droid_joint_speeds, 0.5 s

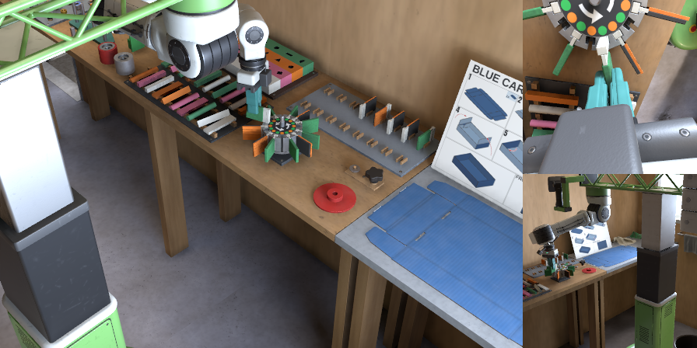R joints -89 82 110 118 -77 -76 38, 618 157 109, -3 -6 -100, -94 -34 5, 7. Torso joints 540. Base. Camera -415 -911 1161, 53 54 -65, 70 -71 -1

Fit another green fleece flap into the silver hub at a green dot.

[-0.07, -0.05, 0.04, 0.01, 0.08, 0.07, 0.02, 1.00, 0.000, 0.000, 0.000, 0.000]
